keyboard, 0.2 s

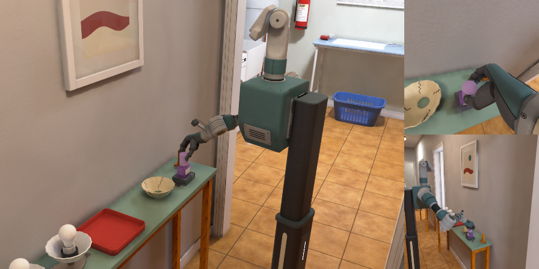R -49 859 1743, -41 88 -24, -47 2 88, 32, tips 15 22 124, 23 70 125, 4 69 124, -10 43 56, -22 41 51. Base. Camera 1787, 1 40 92, 100 -4 0

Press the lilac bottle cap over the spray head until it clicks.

> d1 f5 x15
